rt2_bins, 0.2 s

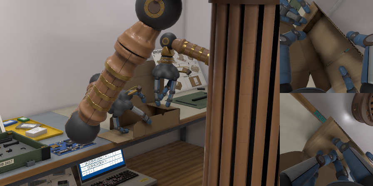R 723 -251 914, -1 8 -100, -22 97 8, 0, tips 0 26 161, 32 5 189, -1 33 189, -32 3 190. L 683 -61 872, 22 -72 -65, -97 -25 -4, 151, tips 0 86 179, 85 0 179, 0 -85 179, -74 0 178. Base. Camera -886 924 1412, 82 -53 -23, -54 -84 1

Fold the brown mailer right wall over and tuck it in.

0 126 135 113 116 126 128 255 128 128 128 128 128 128 128 129 128 128 128 128 128 128 128 128 128 128 77 128 128 128 128 128 128 128 129 128 128 128 128 128 128 128
